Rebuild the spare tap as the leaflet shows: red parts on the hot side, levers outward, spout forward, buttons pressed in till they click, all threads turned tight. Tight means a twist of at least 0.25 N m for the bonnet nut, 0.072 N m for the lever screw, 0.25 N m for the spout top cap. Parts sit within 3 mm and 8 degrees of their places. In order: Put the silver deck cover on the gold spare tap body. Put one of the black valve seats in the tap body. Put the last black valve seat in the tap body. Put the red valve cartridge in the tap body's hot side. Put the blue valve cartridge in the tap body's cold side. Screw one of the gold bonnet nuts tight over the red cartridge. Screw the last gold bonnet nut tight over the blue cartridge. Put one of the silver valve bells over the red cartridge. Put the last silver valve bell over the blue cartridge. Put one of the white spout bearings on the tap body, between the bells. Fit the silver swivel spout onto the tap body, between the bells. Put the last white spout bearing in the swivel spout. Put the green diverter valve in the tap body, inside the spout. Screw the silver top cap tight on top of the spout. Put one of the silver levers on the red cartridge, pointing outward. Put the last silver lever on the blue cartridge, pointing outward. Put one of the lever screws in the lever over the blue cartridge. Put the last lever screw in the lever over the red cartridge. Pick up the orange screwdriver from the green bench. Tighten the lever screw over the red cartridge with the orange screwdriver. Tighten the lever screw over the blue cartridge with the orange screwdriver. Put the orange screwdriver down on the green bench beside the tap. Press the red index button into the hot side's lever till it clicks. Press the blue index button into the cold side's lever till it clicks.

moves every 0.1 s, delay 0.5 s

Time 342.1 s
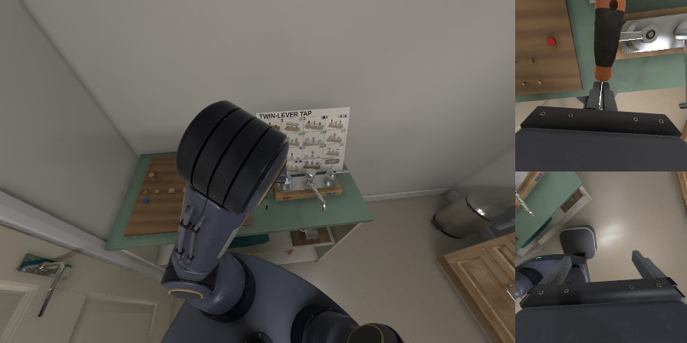C552 R616577274500600500590500457110e572534212 L508645343501600504600499492005e491535282 E525552

R493496503 L508491495504532495500
R486493508500499500460 L508492494504531494500
R474494516500498500460 L508492493503531494500
R462497524500497500460 L508492493502532494500
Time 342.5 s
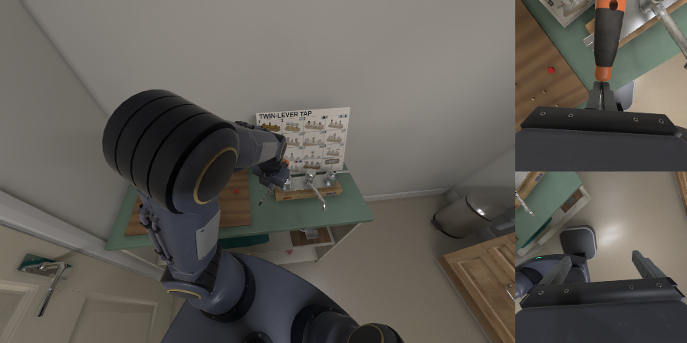C552 R616577274500600500590500457110e572534212 L511639342509599512581500442005e478531281 E525552

R455501529500497500500 L509493493501532493500
R454504530500497500500 L509493493501531492500
R454505530500496500460 L510493492500527489500
R454505530501495500470 L511492491499522485500
